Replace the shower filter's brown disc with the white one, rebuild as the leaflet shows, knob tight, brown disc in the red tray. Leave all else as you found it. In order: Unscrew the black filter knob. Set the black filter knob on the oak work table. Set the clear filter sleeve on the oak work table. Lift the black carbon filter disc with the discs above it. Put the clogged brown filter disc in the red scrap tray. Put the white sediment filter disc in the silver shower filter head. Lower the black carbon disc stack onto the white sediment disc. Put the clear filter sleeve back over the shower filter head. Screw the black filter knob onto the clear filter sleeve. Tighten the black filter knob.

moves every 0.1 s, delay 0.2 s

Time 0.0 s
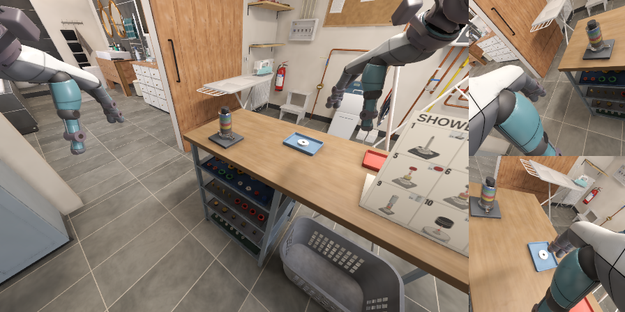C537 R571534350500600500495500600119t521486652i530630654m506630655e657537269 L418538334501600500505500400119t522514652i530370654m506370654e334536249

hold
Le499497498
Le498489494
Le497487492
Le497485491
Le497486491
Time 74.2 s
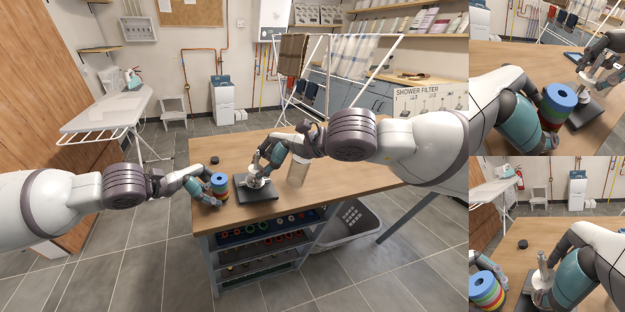C537 R516579344443582494490500599025t522526653i522587655m509555578e655538272 L485594333575564487484499401024t521473653i522412654m509444578e339552257

R500509500
hold
hold
Rt500511499i501489498 L500496500
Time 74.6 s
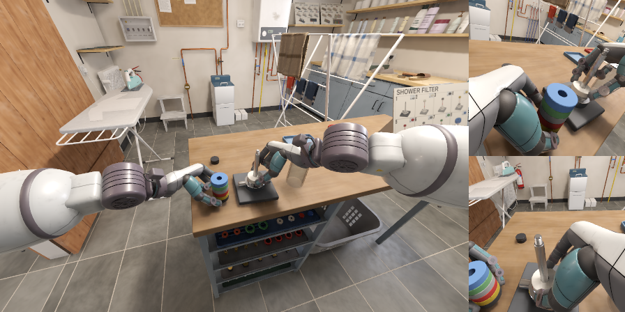C537 R516585344443582494490500599025t522526653i522587655m509555578e655540272 L485594333575564487484499401024t522473653i522412654m509444578e339552257

Rt500504500i500496500 L500491500
R500500500t500499500i500501500 L502481501
R501499500 L505473502500499500500
R504496500t500499500i500501500 L511465504500498500500
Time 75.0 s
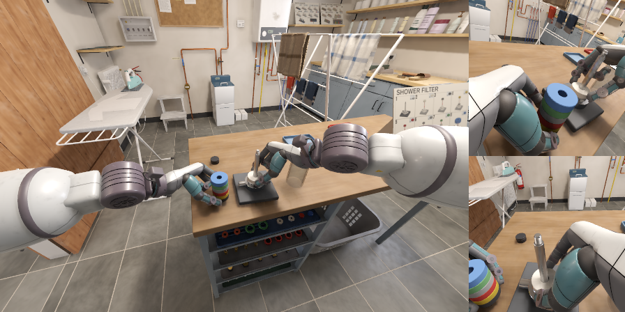C537 R516585344443582494490500599026t522525653i522587655m509555578e655541272 L485592333575564487484500401024t521473653i522412654m509444578e339552257

R509491500 L515461506500497500500e508489518
R517482501t500497500i500503500 L518458507500497500500e510486522
R525475502t500494500i499508500m500499504 L518458507500497500500e513485524
R534473504t499491500i499511500m500500507 L518458507500497500500e513485524
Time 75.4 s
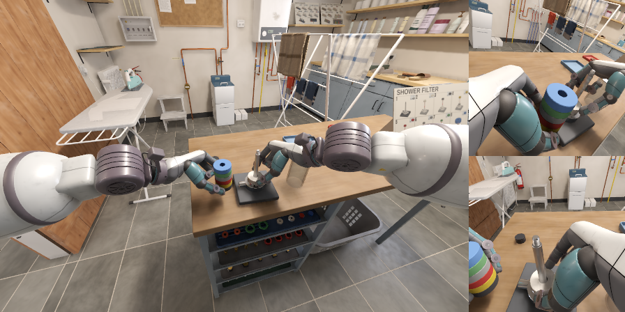C537 R518584344443582494490500600028t522523653i522589655m509555578e656540270 L489580334576564489486499401024t521473653i522412654m509444578e340549261

R540475505t500490500i500511500m500500507 L518458507501496500500e513484524
R547479508500499500500t500491500i500509500m500500508 L518458508501496500500
R551484509t500495500m500500507 L520461508500496501500
R553486510500498500500m500500506 L527471511500496500500
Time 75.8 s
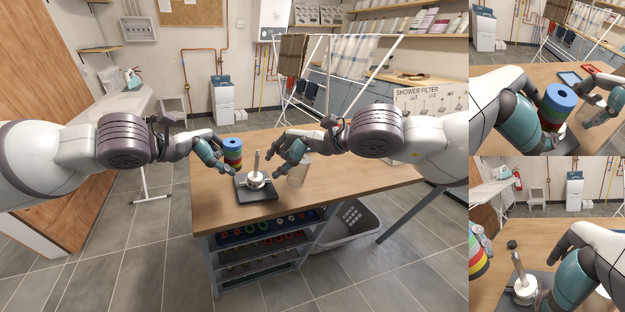C537 R530574345443582495490500600042t521515653i521600655m509555585e661536260 L496563337576564493491499400024t522473653i522412654m509444578e345542271

R553486510m500500503 L534483513500497500500e530493537
R554487510500498500500 L533498513500497500500e528500533
R553487510t500501500 L526507511e523504525
R547492508500499500500 L514513505
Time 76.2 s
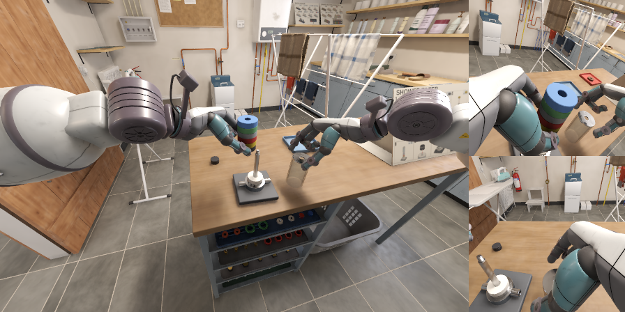C537 R551568349443582494488500599049t521510653i521605655m509555592e666534246 L506551341576564496496499400024t522473653i522412654m509444578e354538284

R539498507500499500500 L505511502
R522506504 L499505501
R508510502 L499503500
R499509500
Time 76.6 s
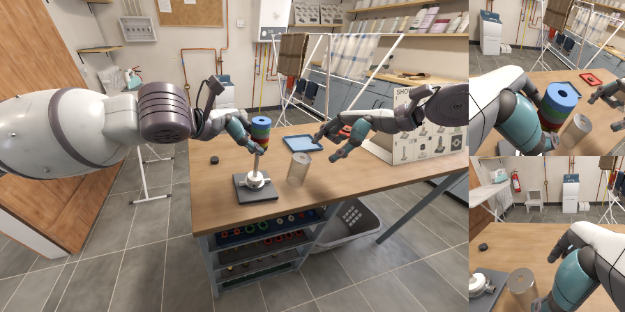C537 R571565353443582493486499599049t521511653i521605655m509555592e669534235 L513555344576565498497499400024t522473653i522412654m509444578e360540290

hold
L500499500
hold
hold
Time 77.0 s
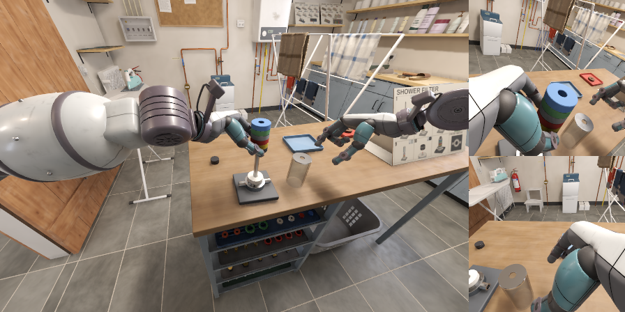C537 R572567353443582493486500599049t521511653i521605655m509555592e669534235 L513555344576565498498499400024t522473653i522412654m509444578e360541290

hold
L499501499
L499502499
L499504499
L500505499
L500506500
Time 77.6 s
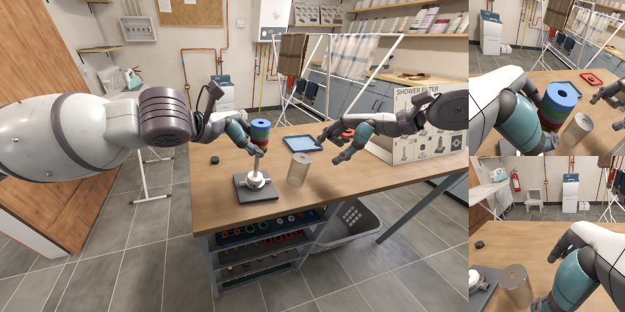C537 R572567353443582493486499599049t521511653i521605655m509555592e669534235 L513556344576565498498499400024t522473653i522412654m509444578e360541290

L500506500
L500506500
hold
hold
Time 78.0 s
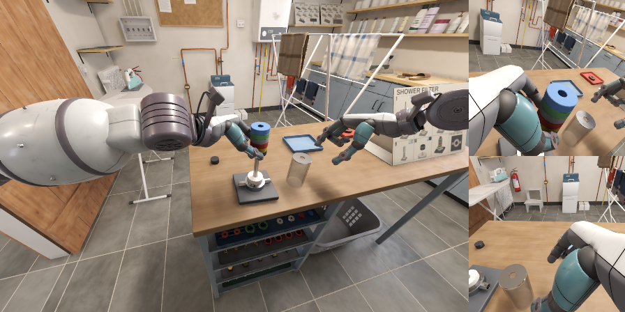C537 R572567353443582493486500599049t521511653i521605655m509555592e669534235 L513559344576565498498499400024t522473653i522412654m509444578e360542290

L500500500
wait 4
L500500500
L500501500
hold
L500501500
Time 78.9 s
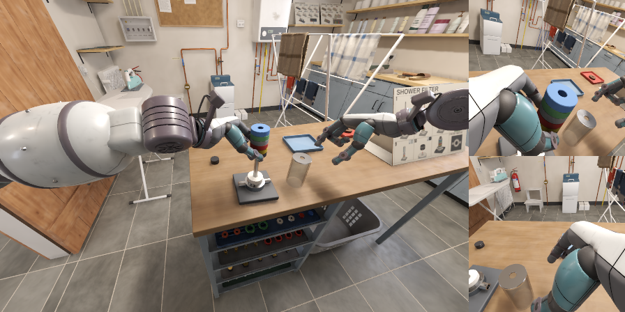C537 R572567353443582493486499599049t521511653i521605655m509555592e669534235 L513560344576565498498499400024t522473653i522412654m509444578e360543290

L500501500
L500502500
hold
L500501499
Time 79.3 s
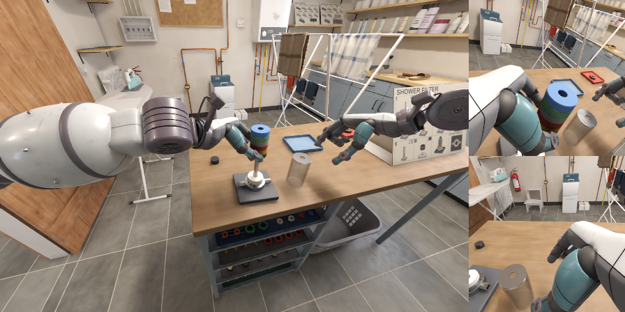C537 R572567353443582493486500599049t521511653i521605655m509555592e669534235 L513560344576565498498499400024t522473653i522412654m509444578e360544290

L500501499
hold
L500501500
hold
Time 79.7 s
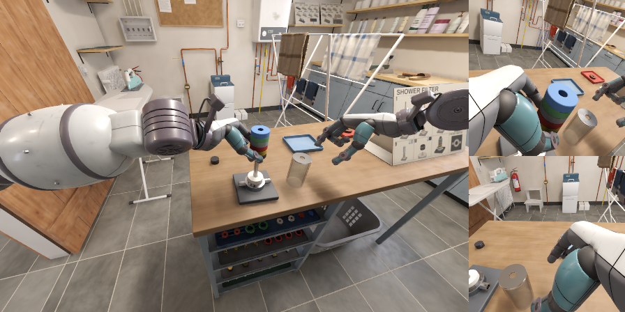C537 R572567353443582493486500599049t521511653i521605655m509555592e669534235 L513561344576565498498499400024t522472653i522412654m509444578e360544289

hold
hold
R497502499 L500503500
R493504499 L500508500e500502499
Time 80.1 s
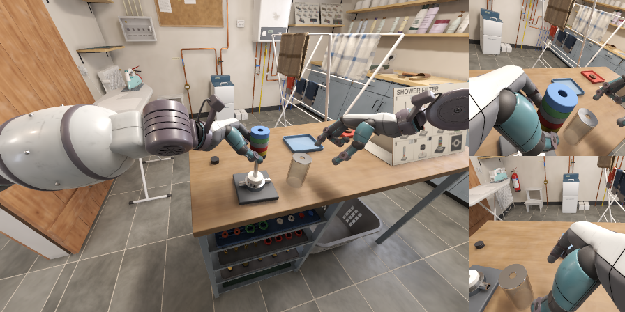C537 R572567353443582493486500599049t521511653i521605655m509555592e669534235 L513561344576565498498499400024t522473653i522412654m509444578e360545289

R485507498 L500514500e499506498
R480508497 L500516499e499509498
R476511496 L500519499e500512498
R475511496 L500518500e500511498
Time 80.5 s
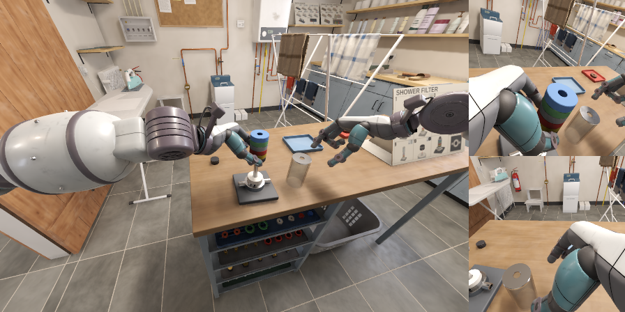C537 R568569352443582493486499599049t521511653i521605655m509555592e669534236 L513565344576565498498499400024t522473653i522412654m509444578e360546289

R475510496 L500518500e499512497
R476510496 L500518499e499513497
R482508497 L500518499e499512497
R488505498 L500518499e499511497
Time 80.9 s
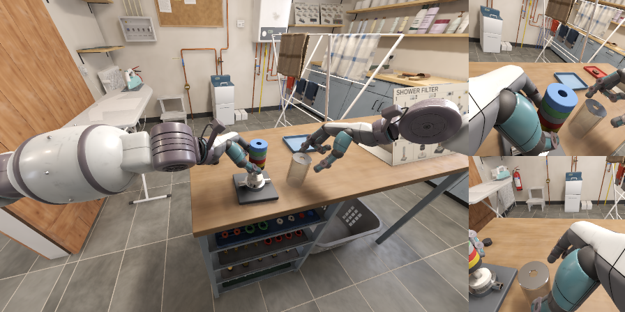C537 R558573351443582492486500599049t521511653i521605655m509555592e668535241 L513573344576565498497499400024t522473653i522412654m509444578e360550288

R495502499 L500518500e499510497
L500516499e499510497
L500513499e500508498
L500508499e500505499
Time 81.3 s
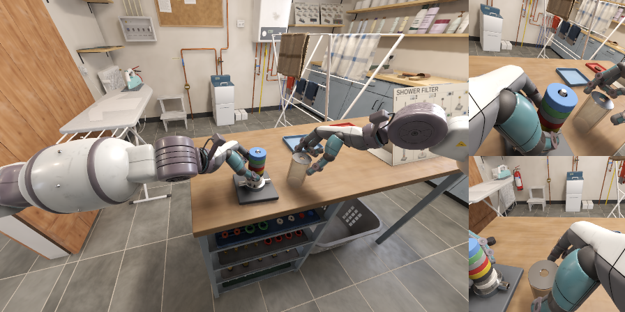C537 R554575350443582493486500599049t521511653i521605655m509555592e667536244 L513580344576565498497499400024t522472653i522412654m509444578e360555287

L500504500e500503499
L500502499t502469491e501501500
hold
hold
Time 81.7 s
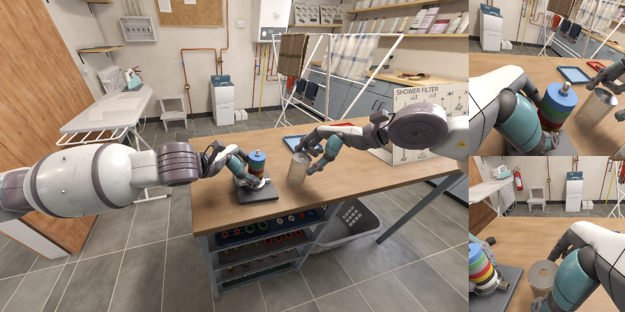C537 R554575350443582493486499599049t521511653i521605655m509555592e667536244 L513583344576565498498500400024t522472653i522412654m509444578e360557287

hold
R499500500t500504500i500499499 Lt500484497i502516497
R498501500t500505500i500497499 L500501500t500499500i500501500
Rt500505500i500496500 Lt500501500i500499500
Rt500504500i500494500 L500500500
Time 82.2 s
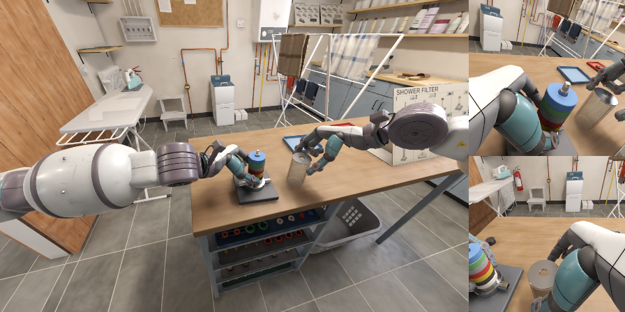C537 R554575350443582493486499599048t521511653i521605655m509555592e667536244 L513582344576565498498500400024t522472653i522412654m509444578e360557287

Rt500504500i500495500 L496497500t500500499
Rt500504500i500495500 L490493500t500501500i500500499
Rt500504500i500495500 L480486500t500505500i500496500m500500501
Rt500504500 L471481500t499509500i499491500m500501506e478480479
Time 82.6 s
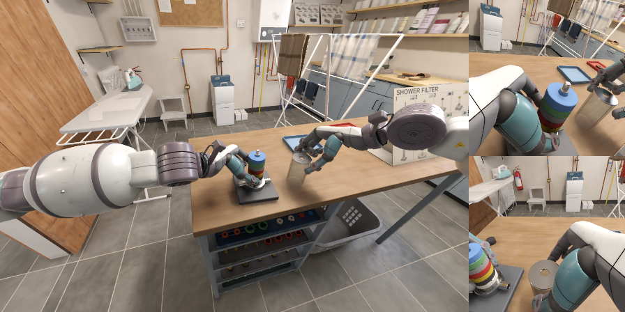C537 R553576350443582493486499599038t521518653i521598654m509555592e667536244 L512582344576565498498499400028t522475653i522409655m509444578e358556285

Rt500499500i500499500 L464477501i499491500m500500507e473475473
Rt501505500i501495500m500500499 L462477501t500504500i500496500m500500507e473475470
Rt501510499i501490499m500499496 L462479501m500500507e475478469
Rt501514498i502486498 L464481501i500501500m500501506e477481469
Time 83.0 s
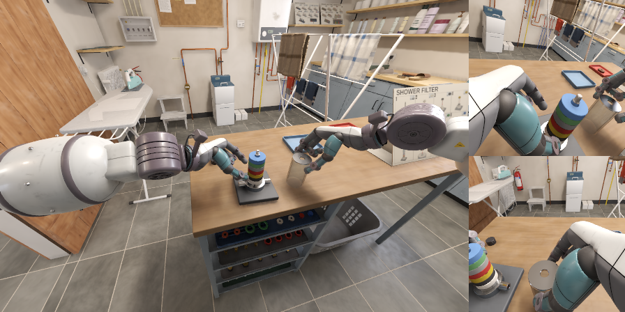C537 R553576350443582493486499599036t521519653i521596655m509555592e667536244 L500574344576565498498500400040t521482653i521401654m509444584e349548276

Rm500500496 L472487501m500501505e483487476
R500499500t501515498i502485498m500500496 L482491501m500501503e489491484
R500494500m500500496 L492497500
R499486500m500500496
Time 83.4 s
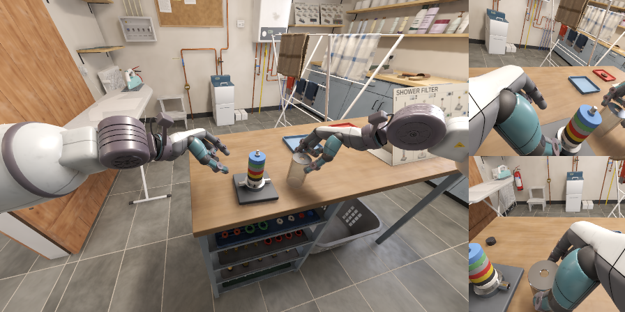C537 R553576350443582493486499599033t522520653i522595654m509554588e667536244 L488568345576564498498500400039t522483653i521401654m509445591e343543267

R494475498m500500496
R489464497e497490510
R482455496500501500500m500500496
R476451496
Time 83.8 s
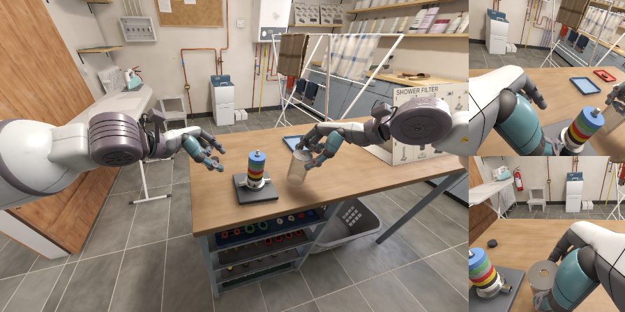C537 R552569350443582493486499599033t521521653i522594655m509554583e666534246 L486567345576565498498500400039t522483653i521401654m509446593e341542265

R473450495
R474450495499501500500m500502499
R475450495
R473451494500501500500e487482527
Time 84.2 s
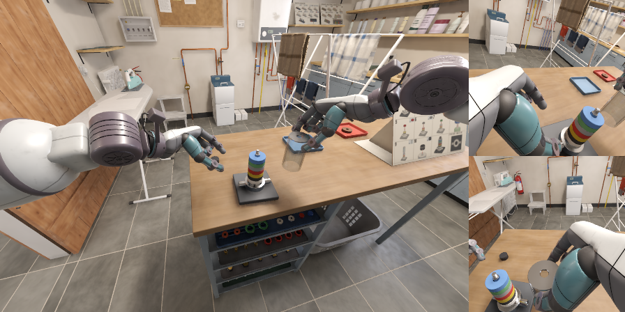C537 R544552348443582493488499599033t521520653i522594655m509554579e664530252 L486567345576565498498500400039t522483653i521401654m509446593e342542265

R467457493e485480530
R460467492500501500500e482479533
R455484491
R456500492
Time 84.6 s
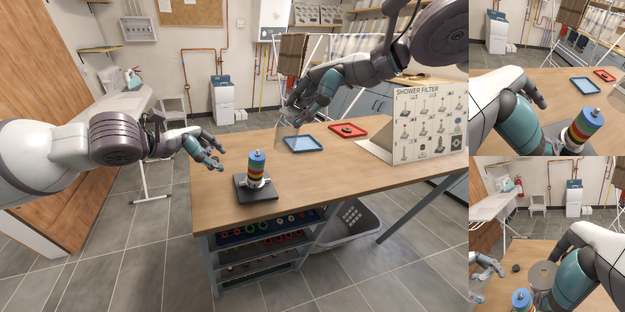C537 R533533346443582494489500599034t521521653i522594655m509556579e659524263 L486567345576565498498500400039t522483653i521401654m509446593e341542265

R470513495
R486519497
R497519499
R501515499
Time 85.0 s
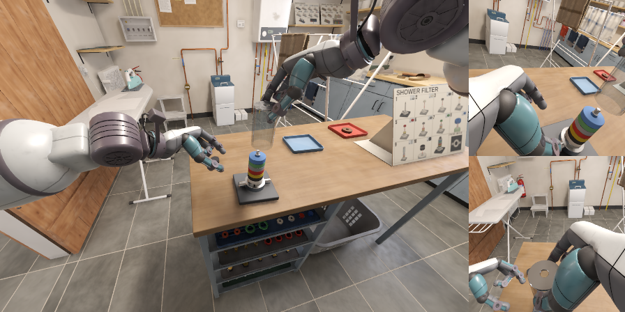C537 R517531343443582494490500599034t521520653i522594655m509556579e653520275 L486567345576565498498499400039t522483653i521401654m509446593e342542265

R501509500
R500503500
hold
hold
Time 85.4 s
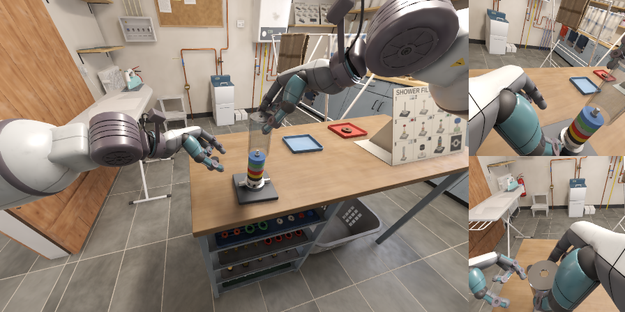C537 R516537343443582494490500599034t521520653i522594655m509556579e653523275 L486567345576565498498500400039t522483653i521401654m509446593e341542265

hold
R500500501
R500501503
R500502503
R500504502
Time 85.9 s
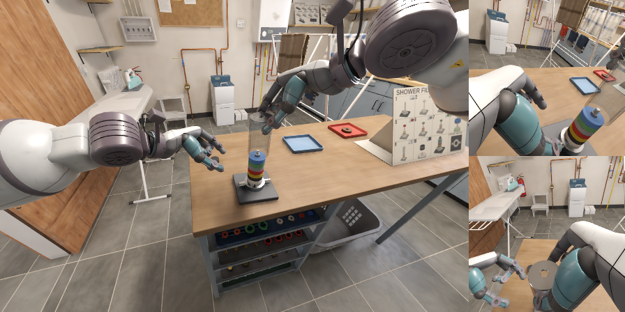C537 R516537343443582494490500599034t521520653i522594655m509556579e653523275 L486567345576565498498500400039t522483653i521401654m509446593e341542265

R500505500
R500506500e501499498
R500506500
R500506500
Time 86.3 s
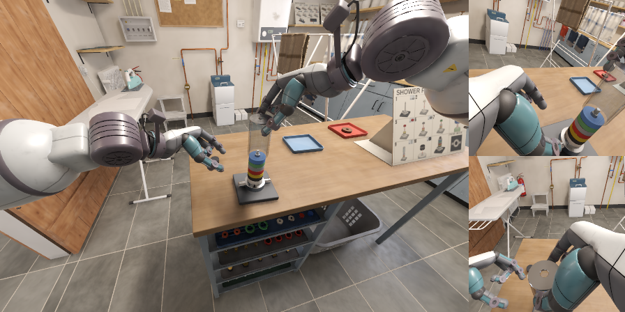C537 R516539344443582494490500599034t521520653i522594655m509556579e653523275 L486567345576565498498500400039t522483653i521401654m509446593e341542265

R500504500
R500502500
hold
hold
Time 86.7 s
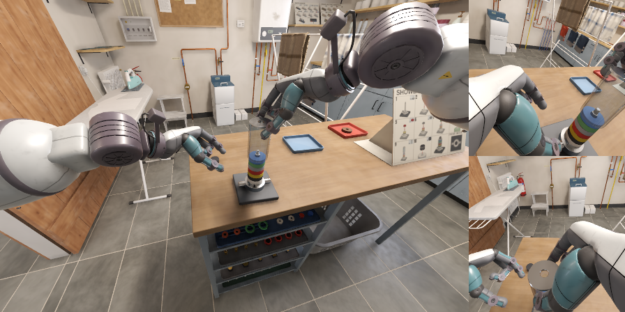C537 R516541344443582494490500599034t521520653i522594655m509556579e653523274 L486567345576565498498500400039t522483653i521401654m509446593e341542265

R501503500 L499501503500500502500t500499500
R501507500 L499502507501501505500t500496500i500504500
R500513500 L498504513501502509500t500495500i500505500
R500519500500501500500t502515498i501486498 L497506518502504513500i500505500
R500524500 L496507523502504516500t500497500
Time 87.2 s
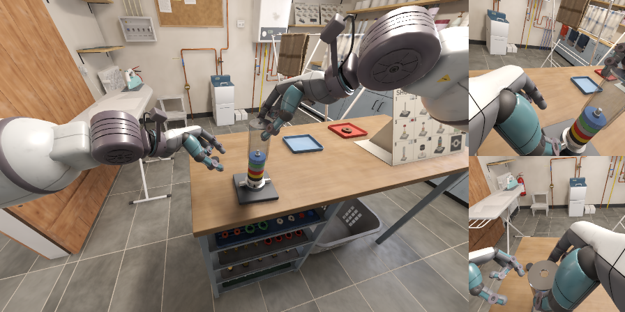C537 R516542344443582494490500599034t521520653i522594655m509556579e653524274 L486567346574567498497500400038t522482653i521402654m509446593e342541266

R501527500 L496508526502505518500t499500500i500501500
R501528500 L496508527503505519500t499500500i500502500e518483526
R500528500e502508497 L496509527503505520500t500494500i501507500m500500498e520482527
R500526500e502506498 L496508527503505520500t500499500i500501500m500500501e521482526
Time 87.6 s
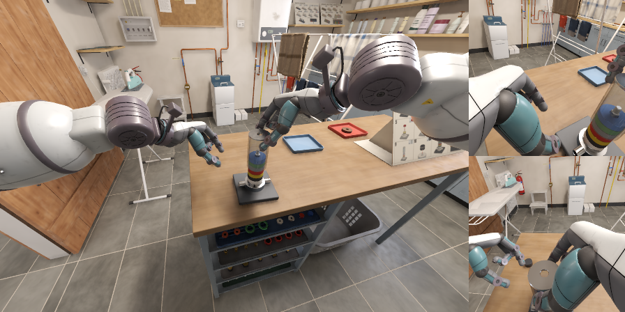C537 R516551343443582494490500600034t522520653i521594654m509556579e654528274 L484571354560580496491501400031t522478653i522407654m509446593e347537274

R500522500 L496508526503505520500i500498500m500500501e522485526
R500517500 L497508526503505519500e523484525
R500510500 L497510526503505519500
R500504500 L497508526504505519500
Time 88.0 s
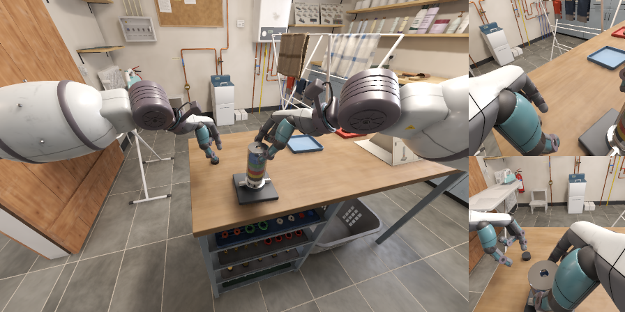C537 R516562344443582494490500600034t522520653i521594654m509556579e655531273 L481575365536593496483502401028t521476653i522409654m509446593e355530284

L497511524503504519500
L498512520503503516500
L498516515502503512500
L499517509e508500507
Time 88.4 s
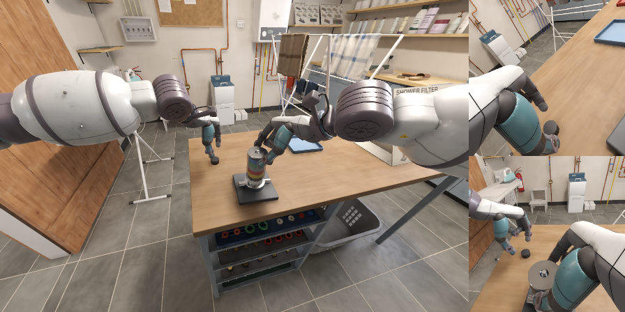C537 R516565344443582494490500600034t522520653i521594654m509556579e655532273 L478579375511599498477500403030t521477653i522407654m509446593e364526294

L499515503
L499509501
hold
hold
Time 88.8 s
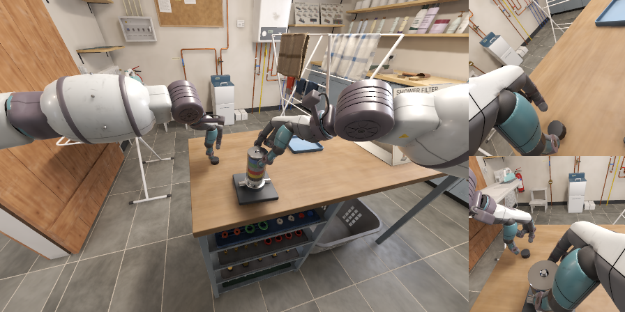C537 R516565344443582494490500600034t522520653i521594654m509556579e655532273 L477586380500600499474499403030t521477653i522407654m509446593e369525298

hold
R501501500 L500504499
L500508499
R500503499 L500516499
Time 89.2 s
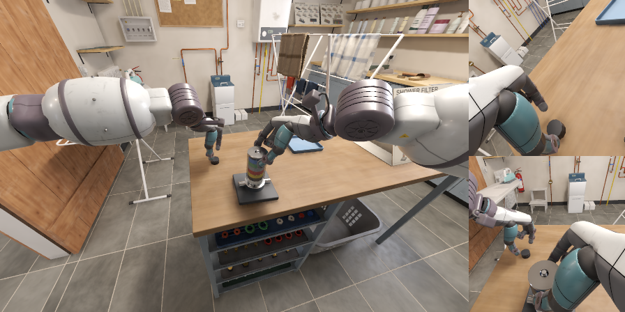C537 R516565344443582494490500600034t522520653i521594654m509556579e655532273 L477586380500600499474499403030t521477653i522407654m509446593e369526298

R500503500 L501519500
R500504500 L501519500
R500504500 L500513500
hold
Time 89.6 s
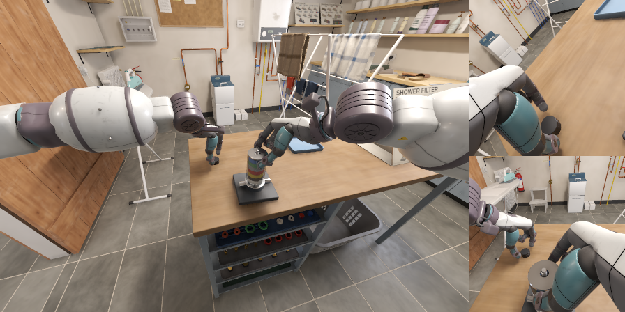C537 R516566343443582494490500600034t522520653i521594654m509556579e655532272 L478593379500600499474499403030t521477653i522407654m509446593e369529298

L500501500
hold
hold
hold
Rt501508499i501493499 L500501500t500497500i500503500
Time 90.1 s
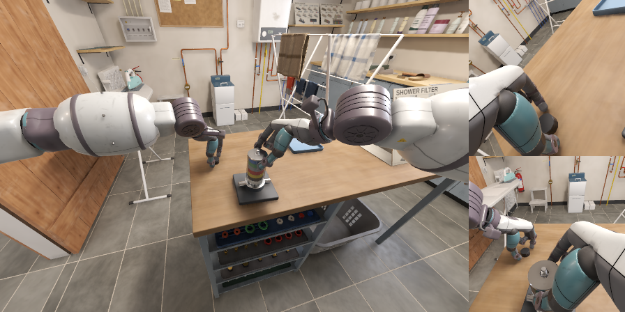C537 R516567343443582495490500600034t522520653i521594654m509556579e655533272 L478595379500600499474499403030t521477653i522407654m509446593e369531298

R500500500t499500500i500500501 L500502499t500496500i500504500
R500499500t500499500i500501500 Lt500496500i500504500
R501498501 Lt500496500i500504500
R506497501t500499500i500500499 Lt500497500i500504500
R513494501i500501500 Lt500497500i500504500
